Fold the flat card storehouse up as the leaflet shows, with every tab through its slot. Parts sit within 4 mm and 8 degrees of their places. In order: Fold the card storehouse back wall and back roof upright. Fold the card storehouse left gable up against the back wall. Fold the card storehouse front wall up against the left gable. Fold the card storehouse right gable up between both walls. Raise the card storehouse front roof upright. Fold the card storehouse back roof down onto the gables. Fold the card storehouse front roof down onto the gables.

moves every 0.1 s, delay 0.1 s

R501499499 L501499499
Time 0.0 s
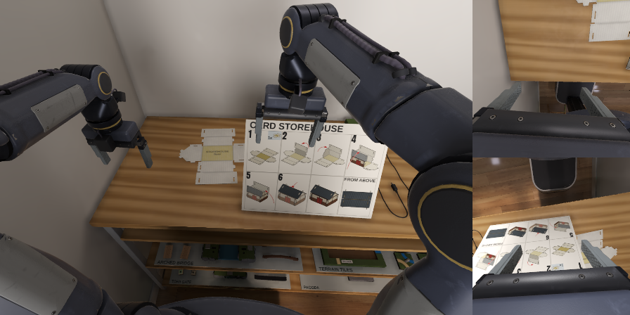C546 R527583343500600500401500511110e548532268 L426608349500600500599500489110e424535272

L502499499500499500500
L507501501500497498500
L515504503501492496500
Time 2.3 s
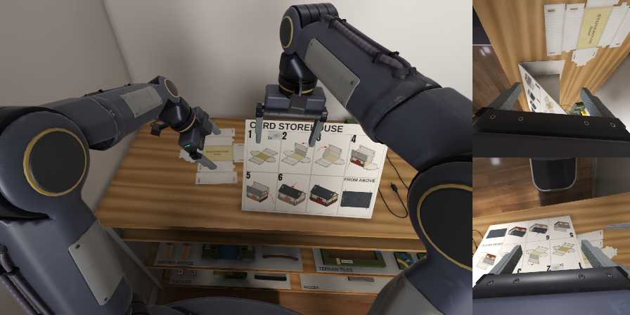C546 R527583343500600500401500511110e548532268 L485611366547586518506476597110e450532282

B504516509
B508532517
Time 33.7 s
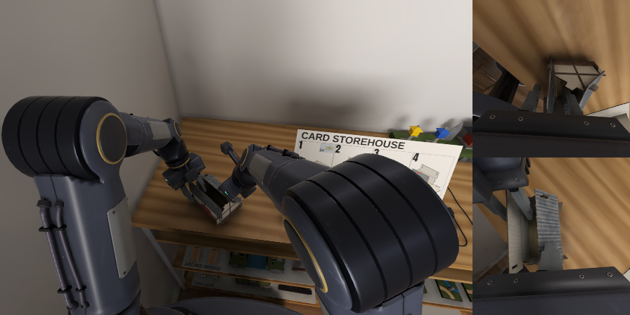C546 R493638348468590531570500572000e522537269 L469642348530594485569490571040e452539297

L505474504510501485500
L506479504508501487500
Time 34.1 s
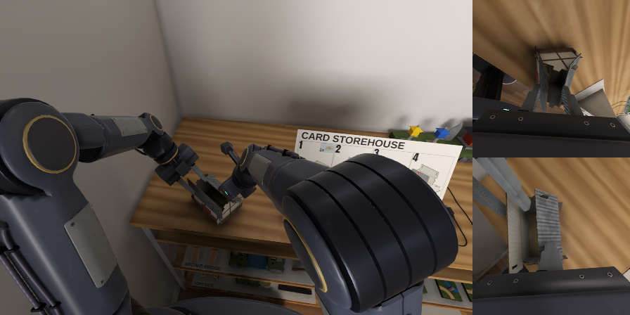C546 R493638348468590531570500572000e523537269 L471632350548587496566467568040e442536289

L512502511
L511504510
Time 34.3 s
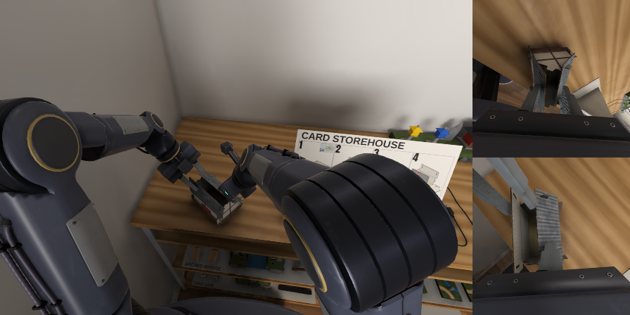C546 R493638348468590530570500572000e522537269 L474632352549587497565466568040e442536290

L510506508
L508507506
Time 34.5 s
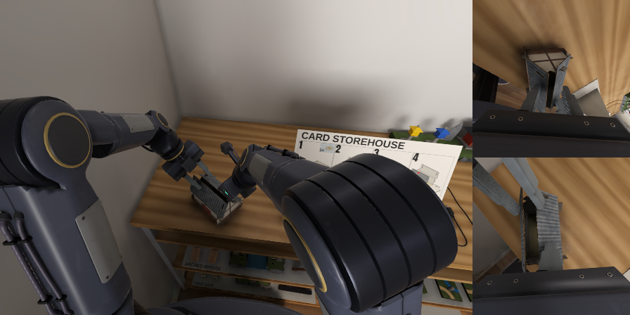C546 R493638348468590530570500572000e522537269 L476634354549587496565466568040e444537292

L506508504
L503508502
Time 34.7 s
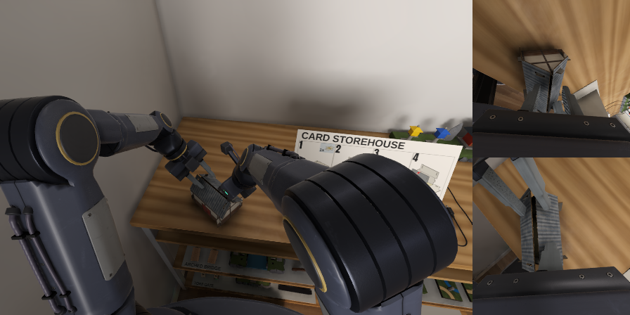C546 R493638348468590530570500572000e522537269 L477635356549587496565466568039e445538294

L502507500
L501507500
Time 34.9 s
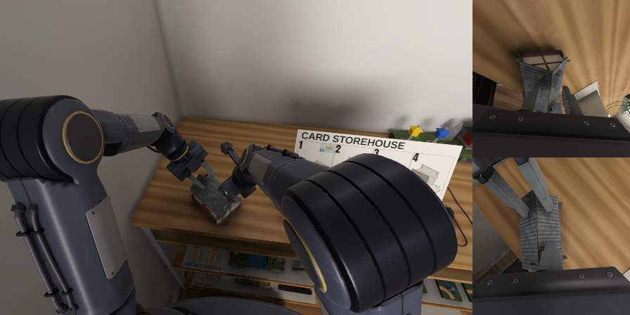C546 R493638348468590531570500572000e522537269 L477636356549587496565466568039e445538296

hold
hold
R502495499 L499500499
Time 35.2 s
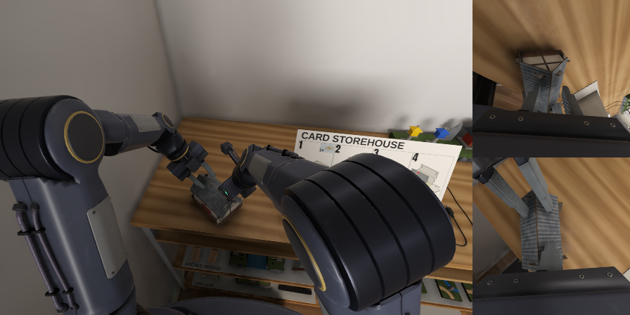C546 R493638348468590531570500572000e522537269 L477636357549587496565466568039e446538296

R504486499500500500540 L498491500501500500540
R505473498500500500540 L497476500501500500540
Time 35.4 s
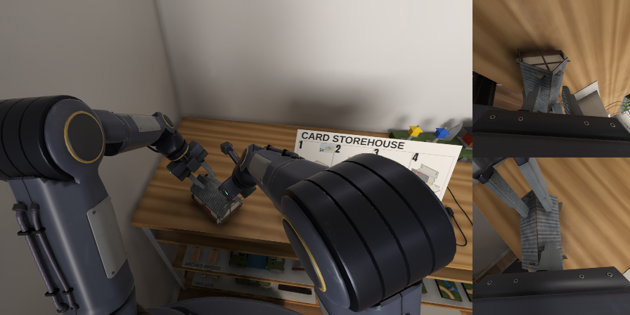C546 R494637348468590530570500572000e522537269 L477636356549587496565466568039e446538296

R505464496500500500540 L497464500501500500540
R503460495500500500540 L497460501500500500540e498493486
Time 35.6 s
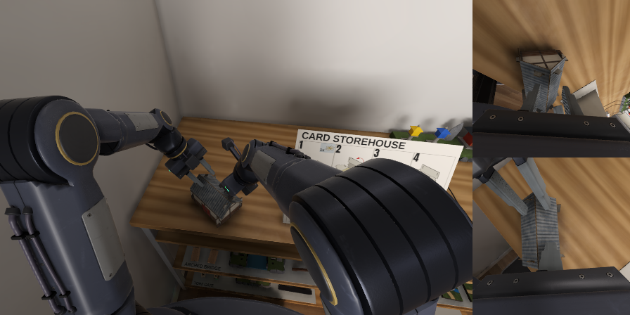C546 R495633347468590530570500572000e524536265 L477632356549587497565466567040e444537293

R502463495500500500540 L498462503500500500540e500495489
R502468496500500500540 L499467503500500500540
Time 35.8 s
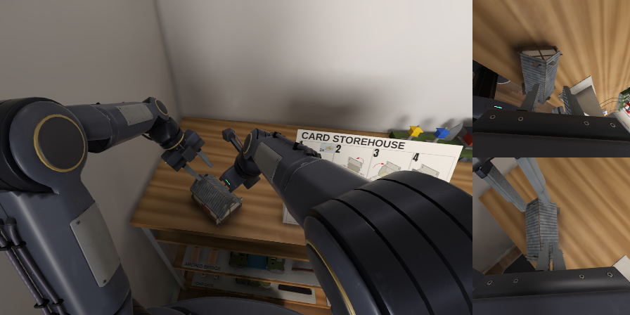C546 R495624347468590530570500572012e526534261 L476624357549587497565466567049e444536290

R502475496500500500540 L500475502500500500526
R501486497500500500540 L500486501
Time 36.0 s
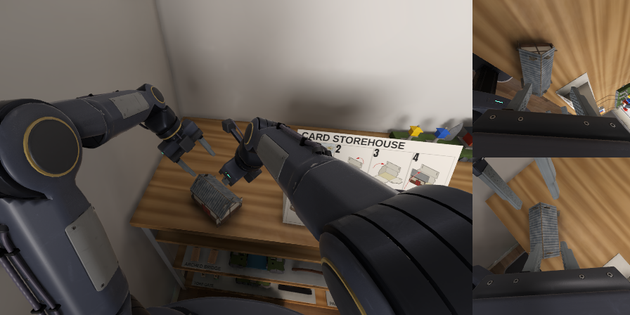C546 R496617346468590530570500572041e527533257 L476616358549587497565466567078e443535287

R501495499500500500535
R500499499 L501499499
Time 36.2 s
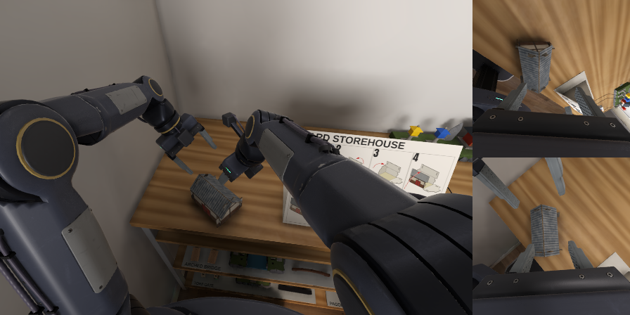C546 R496614345468590530570500572069e528532256 L475613358549587497565466567089e443535287

hold
hold
